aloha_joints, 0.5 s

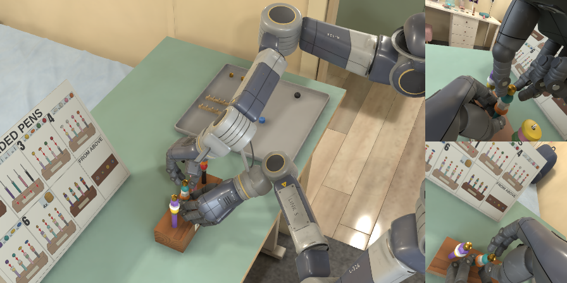R joints 10 94 -98 82 58 -90 101, 557 -32 157, 0 -1 -100, 89 -46 0, 15, tips 15 30 125, 24 60 126, 7 61 125, -10 41 62, -22 40 56. L joints -3 35 -63 84 -31 -90 147, 558 -32 86, 74 -35 -57, -43 -90 0, 5, tips 15 -38 124, 21 -56 125, 4 -59 124, -12 -54 122, -27 -55 109. Torso joints 628. Base. Camera 393 808 1111, 9 -71 -70, -99 -12 0
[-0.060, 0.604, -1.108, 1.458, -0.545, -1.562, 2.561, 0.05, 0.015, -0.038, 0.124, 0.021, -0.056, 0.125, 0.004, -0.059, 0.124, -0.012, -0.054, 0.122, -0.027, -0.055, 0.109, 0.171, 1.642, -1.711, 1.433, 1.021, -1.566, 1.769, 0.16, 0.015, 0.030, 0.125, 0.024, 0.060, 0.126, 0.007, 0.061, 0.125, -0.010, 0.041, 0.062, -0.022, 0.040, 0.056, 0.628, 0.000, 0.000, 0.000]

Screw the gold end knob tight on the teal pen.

[-0.060, 0.604, -1.108, 1.458, -0.545, -1.562, 2.562, 0.00, 0.016, -0.052, 0.119, 0.020, -0.048, 0.121, 0.005, -0.052, 0.121, -0.012, -0.054, 0.121, -0.028, -0.055, 0.109, 0.502, 1.594, -1.648, 1.564, 1.204, -0.957, 0.678, 0.17, 0.015, 0.031, 0.125, 0.024, 0.063, 0.125, 0.007, 0.062, 0.125, -0.010, 0.041, 0.065, -0.022, 0.040, 0.058, 0.628, 0.000, 0.000, 0.000]
